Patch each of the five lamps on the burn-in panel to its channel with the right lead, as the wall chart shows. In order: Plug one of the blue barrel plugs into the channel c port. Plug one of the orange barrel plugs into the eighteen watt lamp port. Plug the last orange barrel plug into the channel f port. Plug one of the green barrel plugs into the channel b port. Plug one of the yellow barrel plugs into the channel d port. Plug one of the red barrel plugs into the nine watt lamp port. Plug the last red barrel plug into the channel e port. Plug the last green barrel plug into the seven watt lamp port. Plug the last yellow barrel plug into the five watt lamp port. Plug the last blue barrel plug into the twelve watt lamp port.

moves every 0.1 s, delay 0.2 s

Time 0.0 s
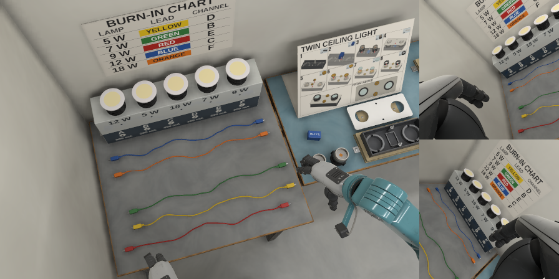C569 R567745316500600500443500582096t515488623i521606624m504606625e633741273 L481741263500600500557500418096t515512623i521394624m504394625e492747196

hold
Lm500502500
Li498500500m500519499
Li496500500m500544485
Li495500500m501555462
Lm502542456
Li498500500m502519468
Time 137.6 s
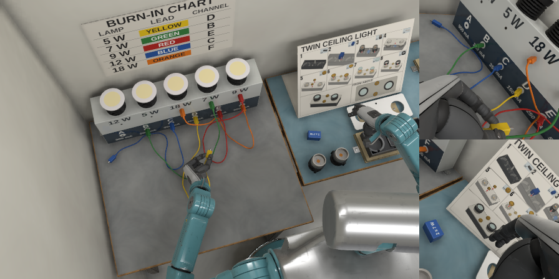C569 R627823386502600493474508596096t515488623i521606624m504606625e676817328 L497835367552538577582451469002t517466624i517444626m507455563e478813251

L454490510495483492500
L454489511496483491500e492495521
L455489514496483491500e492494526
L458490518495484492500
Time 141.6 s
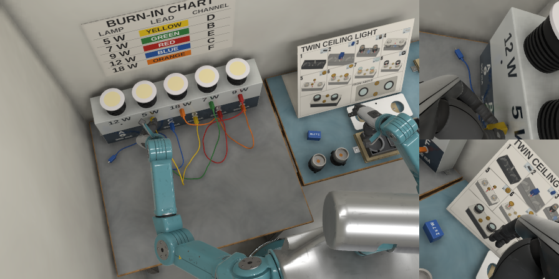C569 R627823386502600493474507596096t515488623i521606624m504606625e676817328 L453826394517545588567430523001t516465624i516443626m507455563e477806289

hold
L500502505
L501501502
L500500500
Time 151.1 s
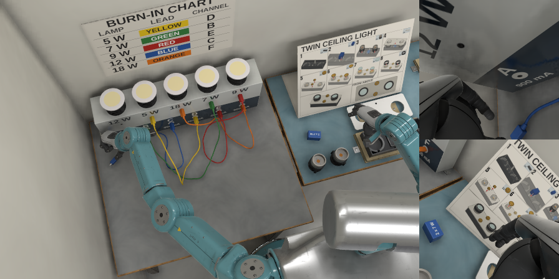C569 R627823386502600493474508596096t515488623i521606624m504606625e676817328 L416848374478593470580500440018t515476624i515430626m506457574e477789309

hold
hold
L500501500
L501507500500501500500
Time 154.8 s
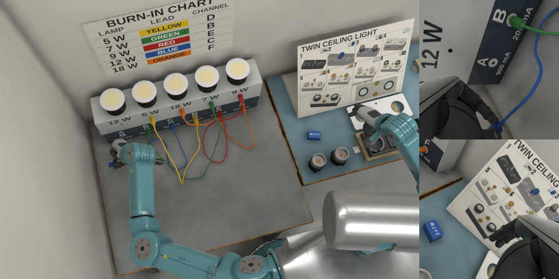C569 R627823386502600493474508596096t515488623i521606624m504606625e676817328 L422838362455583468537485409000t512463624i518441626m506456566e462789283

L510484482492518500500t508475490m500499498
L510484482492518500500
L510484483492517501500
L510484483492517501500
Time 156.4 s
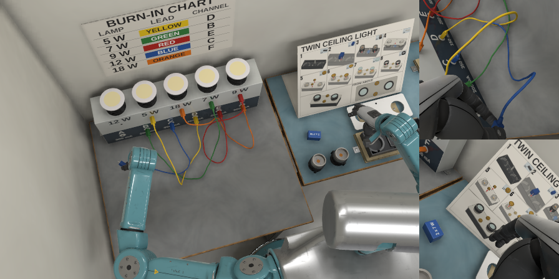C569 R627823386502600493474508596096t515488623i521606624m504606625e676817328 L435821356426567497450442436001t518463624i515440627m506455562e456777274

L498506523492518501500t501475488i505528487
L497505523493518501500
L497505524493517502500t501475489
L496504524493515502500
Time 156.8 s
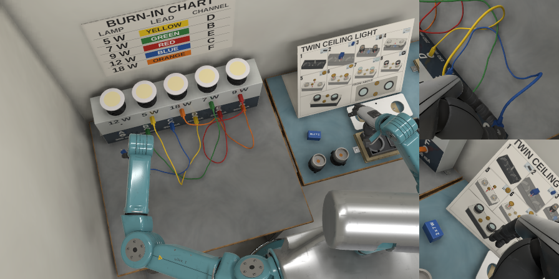C569 R627823386502600493474508596096t515488623i521606624m504606625e676817328 L434824366425566508437434458000t518463624i515440626m506455562e459780285

L495502524494513501500
L495501522
L496500519499502501500
L497500512t501478491i503525489
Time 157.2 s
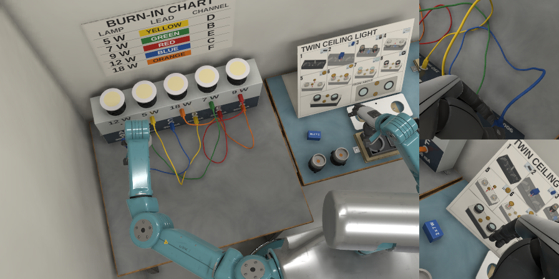C569 R627823386502600493474508596096t515488623i521606624m504606625e676817328 L433825377427566518432430480000t518463624i517441626m506454562e465779298

Lt500485495i501517494
Lt500488496i501514495
hold
hold
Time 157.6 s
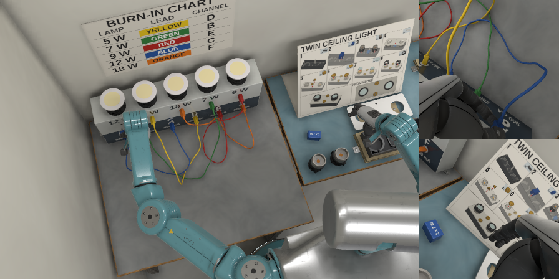C569 R627823386502600493474508596096t515488623i521606624m504606625e676817328 L432826382427566519432429482001t517464624i516441626m506454562e468778305

L498499503496507498500t500487496
L497498505492512497500
L498498507493509498500
L499499506
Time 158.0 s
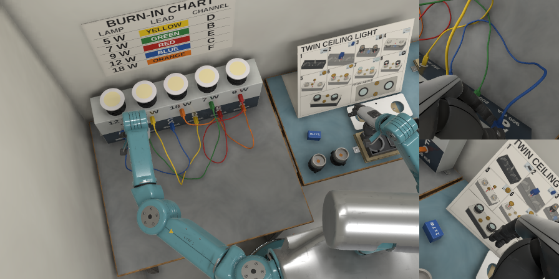C569 R627823386502600493474508596096t515488623i521606624m504606625e676817328 L431825383428567520431429486001t517464624i515441626m506454562e469777306

L498499505
L498500505
L499500506
L499499505
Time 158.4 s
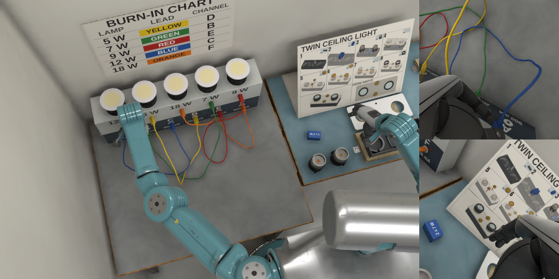C569 R627823386502600493474508596096t515488623i521606624m504606625e676817328 L430825385431569522429430496001t516464625i516441626m506454562e474773313

Lt499485495i502515495
Lt499483494i503518494
Lt499480492i503520492
Lt499478491i504523491
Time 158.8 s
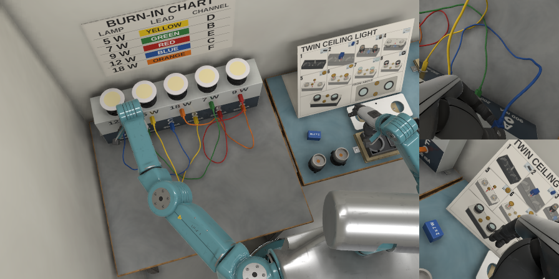C569 R627823386502600493474508596096t515488623i521606624m504606625e676817328 L430825386431569521429430496001t517464625i516441626m506454562e476772316

Lt500475489i505527488
L499500504t500474488i505528487
L498500506
L498499507t500475489
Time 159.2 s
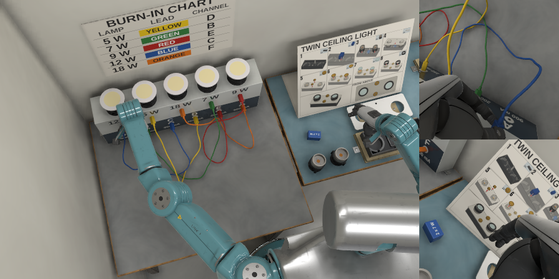C569 R627823386502600493474508596096t515488623i521606624m504606625e676817328 L430825387431569521429430496001t517463624i517441627m506454562e476772316

L498499507
L498499508e518486515
L498499507e520482517
L500499507e515488511
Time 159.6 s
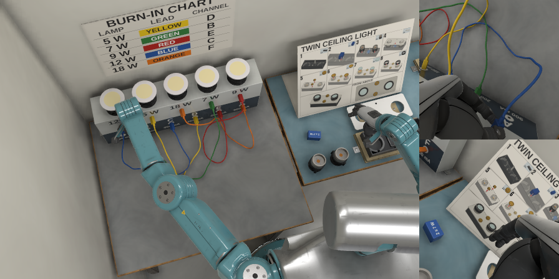C569 R627823386502600493474507596096t515488623i521606624m504606625e676817328 L429825387431570521428430496000t518463624i517440627m506454562e480768320

Le506496503
L500501506e498502497
L500502505e494508492
L500501502e488511487
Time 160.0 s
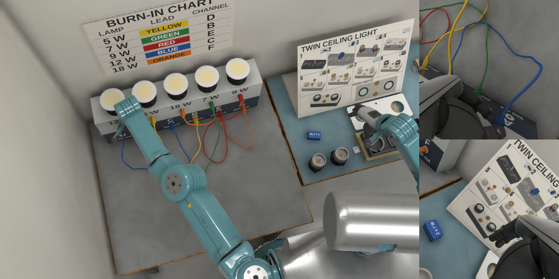C569 R627823386502600493474507596096t515488623i521606624m504606625e676817328 L429825388431570521428430496000t520462624i517440627m506454562e485764325

L501501500e485511485
L501501500e490507489
Le497503495
hold
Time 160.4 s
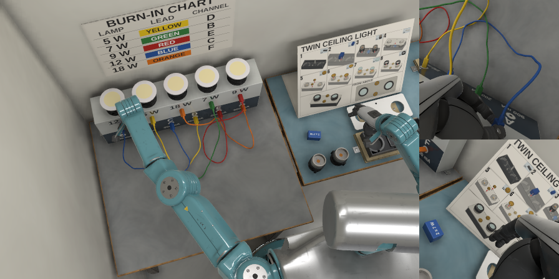C569 R627823386502600493474508596096t515488623i521606624m504606625e676817328 L429825389431569521429430496000t519462624i517440627m506454562e481768321

hold
Lt499482493i503523491
L500501502t500494498i501508498
Lt500501500i499500500
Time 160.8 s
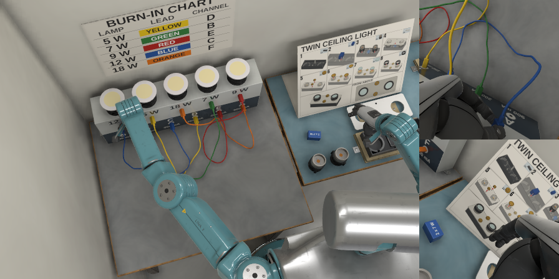C569 R627823386502600493474508596096t515488623i521606624m504606625e676817328 L430825389431569522429430496000t519462624i517440627m506454562e480769320

L501500500i496498500
L506494497t499501500i499498500
L512488494t499502499i499498499
L516483488501499498500t498505500i498495499m500501502
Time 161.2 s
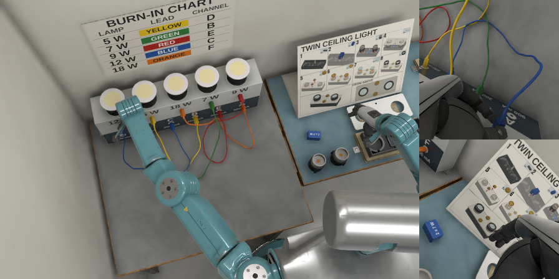C569 R627823386502600493474508596096t515488623i521606624m504606625e676817328 L430825389431569522429430496003t520464624i518438627m506454562e481768321

L520476479502495494500t497512501i498491499m500502506
L522470475503492491500t497510501i499493499m500502507
L524464479504491490500t497507500i499497499m500501507
L525460486504490489500m500500506
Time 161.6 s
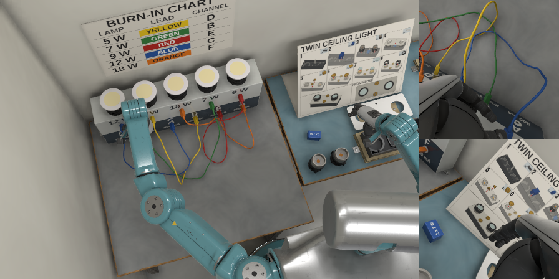C569 R627823386502600493474508596096t515488623i521606624m504606625e676817328 L436817384433571521427432493010t518469624i516433626m506456565e470772309

L526458493503490488500
L526458497503490488500
L526457498504489488500m500500501
L526458498504490489500m500500501
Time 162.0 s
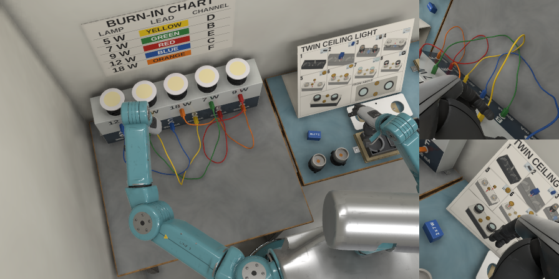C569 R627823386502600493474508596096t515488623i521606624m504606625e676817328 L447801377441579516419445479017t516476624i515430625m506457573e464770302

L524460498503491489500
L521465498503492490500
L517471499503493492500e500488502
L512481499502495495500e499490500
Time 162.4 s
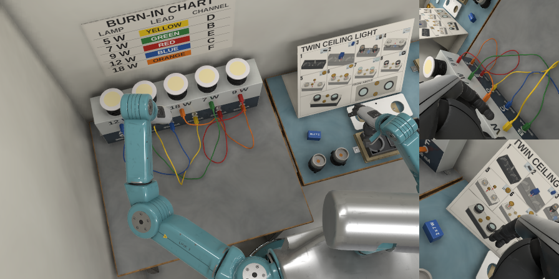C569 R627823386502600493474508596096t515488623i521606624m504606625e676817328 L459784376453587513416460464017t516476624i515430625m507457574e465765304

L506491499e499494500
Le499497500
hold
hold
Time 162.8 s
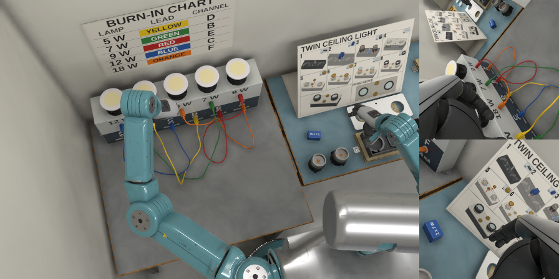C569 R627823386502600493474508596096t515488623i521606624m504606625e676817328 L464775375459590512416468457017t516476624i515430625m507457574e465762304

hold
hold
hold
hold
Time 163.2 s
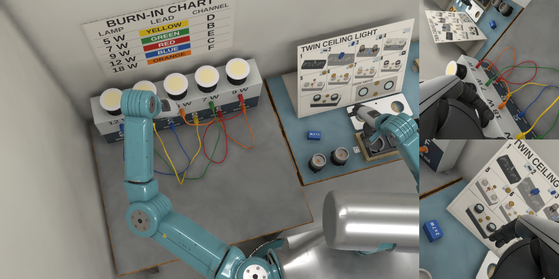C569 R627823386502600493474508596096t515488623i521606624m504606625e676817328 L464775375459590512416468457017t516476624i515430625m507457574e464761304

hold
hold
hold
hold
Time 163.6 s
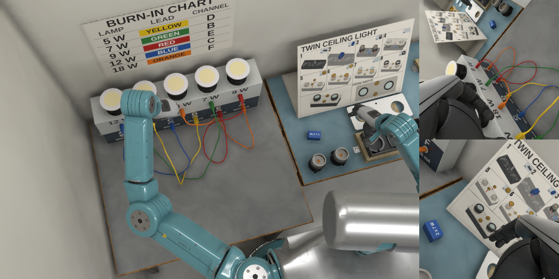C569 R627823386502600493474508596096t515488623i521606624m504606625e676817328 L464775375459590512416468457017t516476624i515430625m507457574e464761304

done
